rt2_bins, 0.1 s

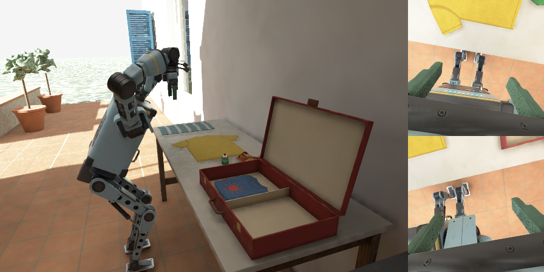R 281 -329 1259, 0 0 -100, 0 -100 0, 110. L 363 -16 1263, 0 0 -100, -6 -100 0, 104. Base. Camera 9 -1687 1480, 29 90 -31, 95 -32 -3

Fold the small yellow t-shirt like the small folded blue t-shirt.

0 128 128 128 128 128 128 0 127 132 122 128 128 119 21 128 128 128
